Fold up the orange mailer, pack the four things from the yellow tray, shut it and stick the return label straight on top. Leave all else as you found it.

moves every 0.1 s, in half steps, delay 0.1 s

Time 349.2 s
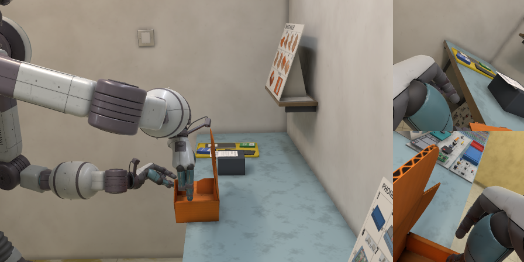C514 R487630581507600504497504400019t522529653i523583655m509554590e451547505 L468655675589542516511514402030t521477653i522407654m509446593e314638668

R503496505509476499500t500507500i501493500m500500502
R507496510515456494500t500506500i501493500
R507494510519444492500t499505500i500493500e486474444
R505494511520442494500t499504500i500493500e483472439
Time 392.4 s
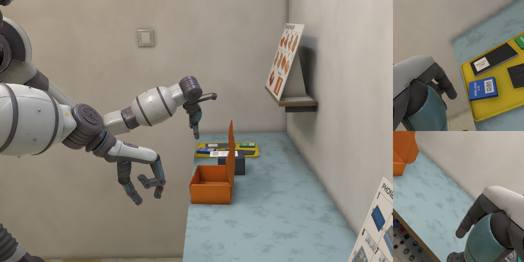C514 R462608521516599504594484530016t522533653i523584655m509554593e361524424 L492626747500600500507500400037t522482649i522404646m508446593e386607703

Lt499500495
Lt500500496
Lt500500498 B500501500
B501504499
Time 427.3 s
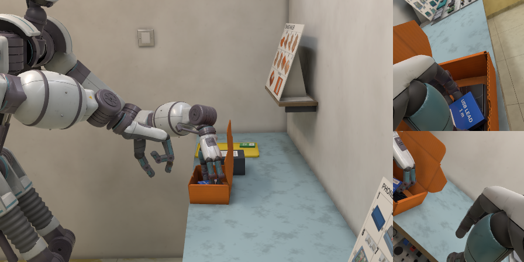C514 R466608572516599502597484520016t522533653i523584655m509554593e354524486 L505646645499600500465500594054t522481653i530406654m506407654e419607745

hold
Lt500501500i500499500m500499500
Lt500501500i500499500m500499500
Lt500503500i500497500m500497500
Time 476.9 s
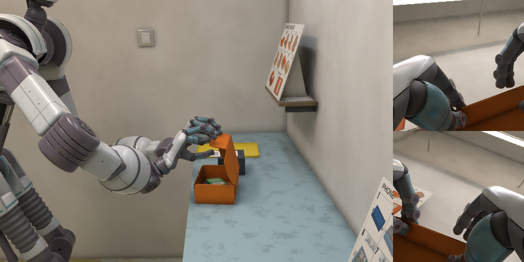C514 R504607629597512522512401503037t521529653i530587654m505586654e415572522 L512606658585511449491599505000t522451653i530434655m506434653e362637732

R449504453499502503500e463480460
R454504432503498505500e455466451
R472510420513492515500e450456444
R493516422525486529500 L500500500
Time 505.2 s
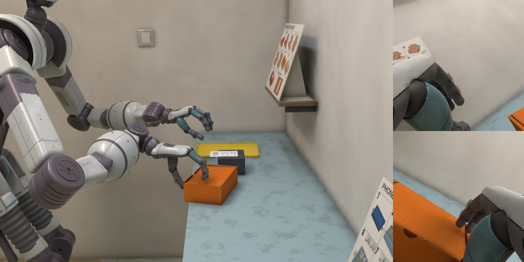C514 R490638629542590486585456471074t521511653i530605655m505605654e401602537 L500614701569565468441576526031t521468653i529417655m506416655e355611790

R536500492e516488499 L462528511503470505500
R528498495 L462530511503470505500
R514496495 L461530510504468507500
R485482496 L461528510503468508500
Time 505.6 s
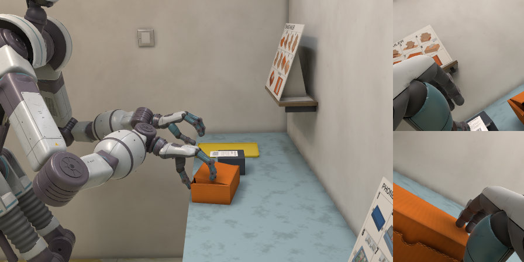C514 R496638628542590486585456471075t521510653i530605655m505605654e403601537 L492620704571568483434573515031t521468653i529417655m506416655e339624772

R458464492 L466530511502472506500
R442442482e482482466 L493546507502480503500
R444432475e486474461 L521556503
R465452480 L526542499
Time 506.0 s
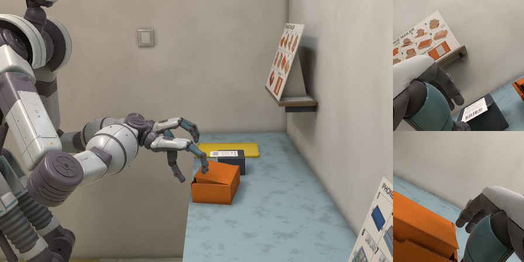C514 R488628625543589486585455471074t521510653i530605655m505605654e401599533 L488628706571571495430571504031t521468653i529417655m506416655e327633752

L512520499
R498500501
hold
L500498500
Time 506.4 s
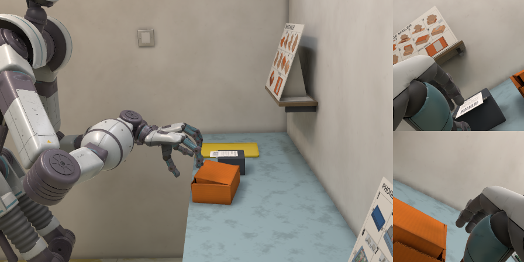C514 R485624624542590486585455471074t521510653i530605655m505605654e400597530 L490632706571571496429571504031t521468653i529417655m506416655e328634747

hold
hold
L501500502
hold
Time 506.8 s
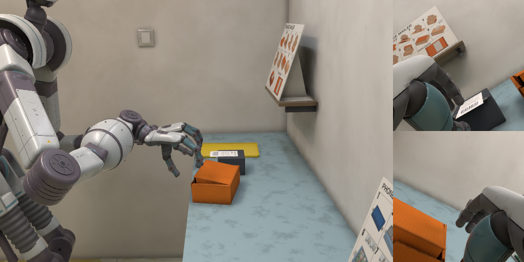C514 R485624623542590486585455471074t521510653i530605655m505605654e400597530 L490631706571571496429571504031t521468653i529417655m506416655e328634747

hold
hold
R501514538502494499500
R503528575503490501500e521532549
R500536589501488502500e525536558
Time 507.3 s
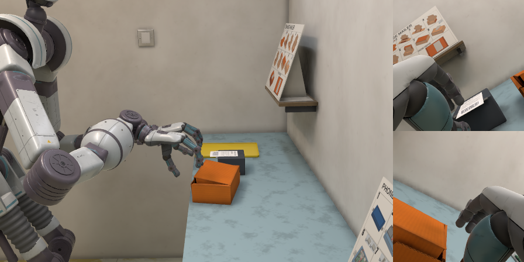C514 R485625626543589487585455472074t521510653i530605655m505605654e400598532 L490631706571571496430571504031t521468653i529417655m506416655e328634748

R499532573500492500500e516528549
R495534547e504522534
R492532524502498499500e497516517
R492530510
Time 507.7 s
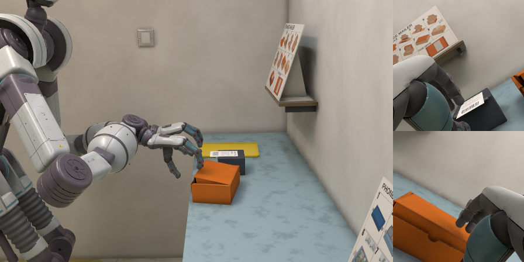C514 R485632641543590489587456476074t521510653i530605655m505605654e404604542 L491631706571571496430571504031t521468653i529417655m506416655e328634748

R495524503
R497522499
R496524501
R496524501m501500501
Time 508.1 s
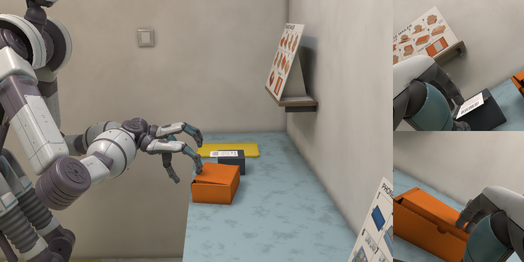C514 R484638642543590490587456477074t521510653i530605655m505606654e403606543 L490631706571571496429571504031t521468653i529417655m506416655e328634748

R497522502
R498514501
Rm500499500
Rm500498500
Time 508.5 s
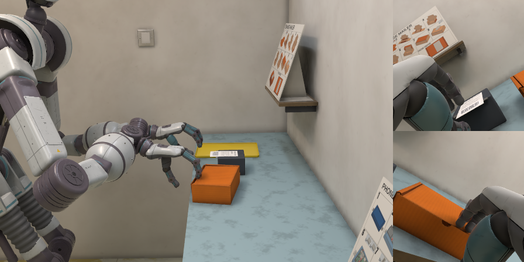C514 R483641642544589490586455477075t521511653i530605655m506607655e401607544 L490631706571571496429571504031t521468653i529417655m506416655e328634748

hold
Rm500497500
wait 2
Rm500496500 L532512498
L562522495500498500500
Rm500496499 L570520493e565510485
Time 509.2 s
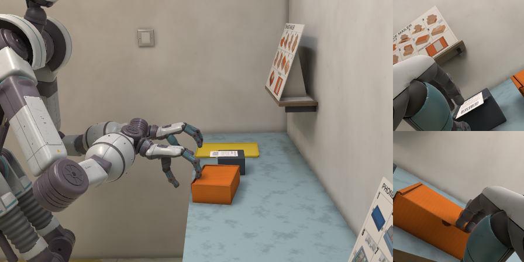C514 R483641643544589490586455477075t521511653i530605655m506607655e401607544 L492632706571571496429571504031t521468653i529417655m506416655e330634747

L559514494e556504493
Rm500496500 L549508498
L542506498
L528502498
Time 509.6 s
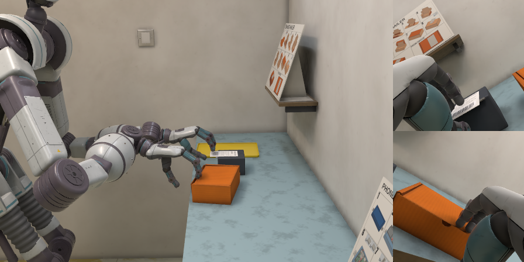C514 R483641642544589490586455477074t521511653i530605655m506606654e401607544 L505636705571571497429571504031t521468653i529417655m506416655e342636744

hold
hold
hold
hold
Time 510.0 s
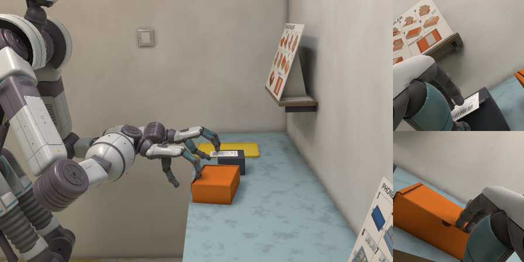C514 R483641642544589490586455477074t521511653i530605655m506606654e401607544 L509636705571571496429571504031t521468653i529417655m506416655e345636744

Lt500497500i500501500m500502500
Rm501495500 L500498500t500494500i500505500m500506500
L500496500t500494500
L500494500t500495500i500505500m500506500
L500494500t500495500i500505500m500506500
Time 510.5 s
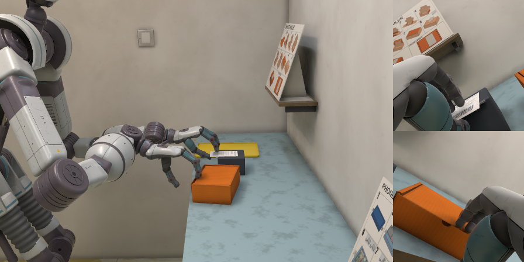C514 R483641642544589490586455477074t521511653i530605655m506606655e401607544 L508636705571571496429571504022t521463653i529421655m506421655e345636744

L500494500500502500500t500495500i500505500m500506500
L500496500t500495500i500505500m500506500
L500496500t500495500i500505500m500506500
Rm500495499 Lt500495500i500505500m500506500
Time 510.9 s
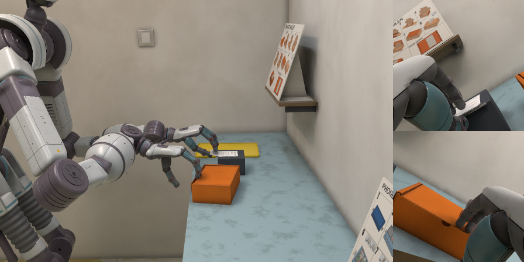C514 R483641642544589490586455477074t521511653i530605655m506606655e401607544 L508634705571571496430571504010t522457653i529427655m506428655e346636745

Lt500495500i500506500m500506500
Lt500497500i500506500m500501499
Lt500496498i500502499m500502498
Lt501491497i500503498m500504498
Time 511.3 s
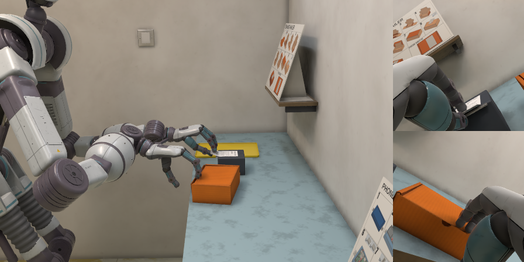C514 R483641642544589490586455477074t521511653i530605655m506605654e401607544 L508634705571571496430571504001t521454654i529433655m506433656e346635746

Lt501486495i500507496m500506497
Rm499496500
L500504500i500508497m500507497
L500504500498500501500
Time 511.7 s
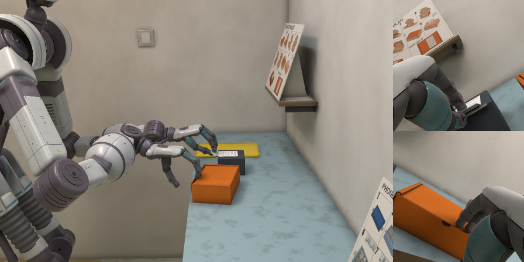C514 R483641642544589490586455477074t521511653i530605655m506605654e401607544 L508634705571570496430571504000t522451653i530433654m506433655e346636746

hold
Rm500496500
Lm501507497
L496494501
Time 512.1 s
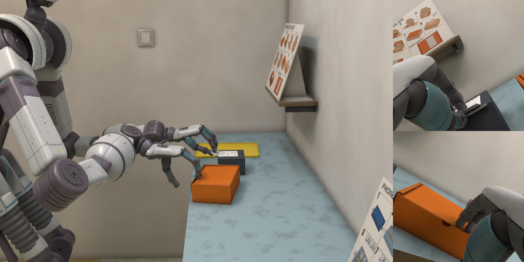C514 R483641643544589490586455477074t521511653i530605655m505606654e401607544 L508634705571570496430571504000t521451653i530433654m505433655e346636745

L488478501
Rm500496501 L477460501
L466448504501500502500
L456444503
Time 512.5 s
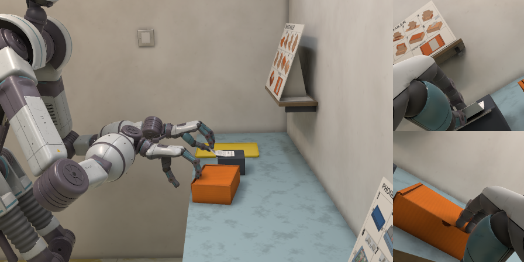C514 R483641643544589490586455477074t521511653i530605655m505605655e401607544 L505629705571571496429571504000t522450652i530434654m506435654e345635747

L446442503
Rm501496500 L436442502
L426442504
L437454504e457488522
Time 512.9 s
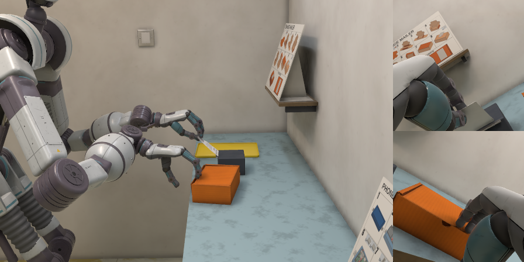C514 R483641642544589490586455477074t521511653i530605655m506605655e401607544 L493616706570571496429570504000t522450652i530434654m506435654e339633753

Rm500497499 L467478501e477494513
L494496502e496498505
Le501500502
L503500501
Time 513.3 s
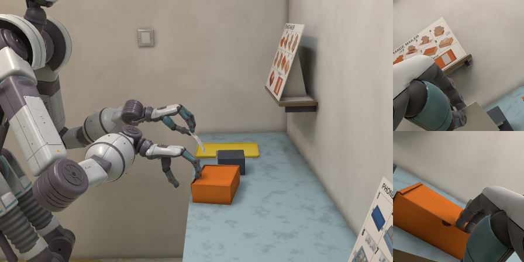C514 R483641642544589490586455477074t521511653i530605655m506605654e401607544 L487612706570571496429570504000t522450652i530434654m506435654e333632756

hold
hold
L500500500
hold
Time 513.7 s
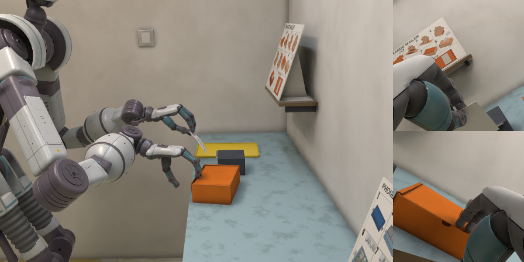C514 R483641642544589490586455477074t521511653i530605655m506605654e401607544 L487612706570571496429570504000t522450652i530434654m506435654e333632756

L500500500
hold
Rm500497501
R500502500
R503494498499500503500
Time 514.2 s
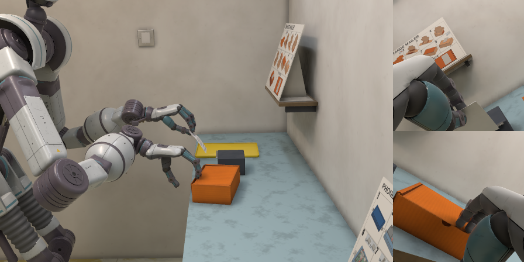C514 R483641642544589490586455477074t521511653i530605655m506605655e401607544 L487612706570571496429570504000t522450652i530434654m506435654e333632756

R507480496
R514452485498500501500m500499500e520476487
R521432474498496504500m500502499e525460469
R537434463497478509500m500503499e521434438
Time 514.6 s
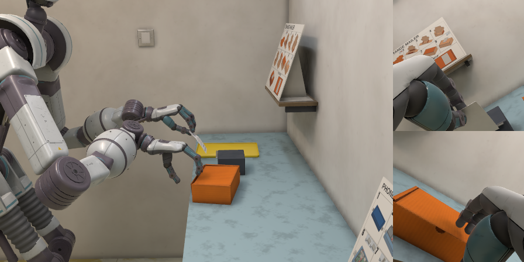C514 R485635641543590489587456478073t521511653i530605655m506603655e403606543 L487612706570571496429570504000t522450652i530434654m506435654e333632756

R550456459495460518500e514414413
R557472459496448522500m500501500e509398407
R556482462497444524500e508394415
R557486463497444524500e508396427
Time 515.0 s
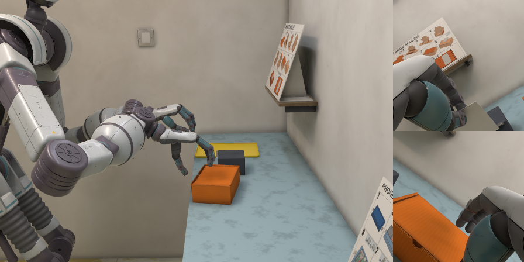C514 R494627633533594496594467505074t521511653i530605655m506605654e407590528 L487612706570571496429570504000t522450652i530434654m506435654e333632756

R557488463497444524500e514400442
R557488466499446523500e520406458
R555490467499446523500
R555488467499448523500
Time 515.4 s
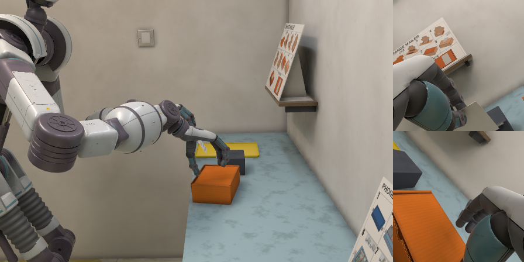C514 R505625626518598503589483542074t521511653i530605655m506605654e410570516 L487612706570571496429570504000t522450652i530434654m506435654e333632756

R554488468499450523500
R542490476500464517500
R522494490
R504500499501496502500
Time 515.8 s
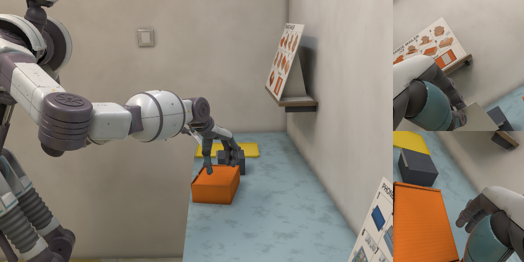C514 R513623621504600504574494567074t521511653i530605655m506605654e417556515 L487612706570571496429570504000t522450652i530434654m506435654e333632756

hold
hold
hold
hold
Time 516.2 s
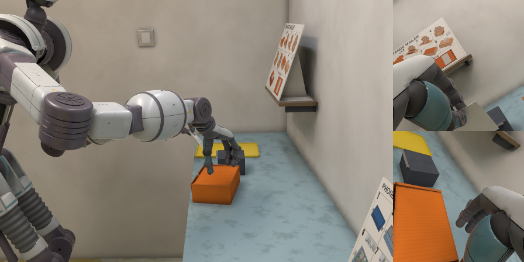C514 R513622621504600505574494567074t521511653i530605655m506605654e417556516 L487612706570571496429570504000t522450652i530434654m506435654e333632756

hold
R500502500
hold
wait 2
Rt500503500i500498500m500498500 L516498460500502500500
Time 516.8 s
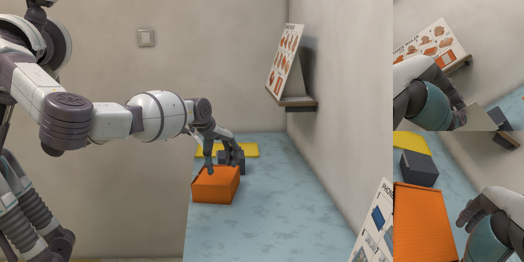C514 R514623621504600505574494567074t521511653i530605655m506605654e417556516 L487612706570571496429570504000t522450652i530434654m506435654e333632756

R499498498t500506500i500495500m500495500 L533496420500504500500
Rt500509500i500492500m500491500 L544494398500506500500e568526432
Rt500511500i500490500m500490500 L544496398500506500500e567520438
R499498498499500498500t500511500i500489500m500489500 L542496399499508498500
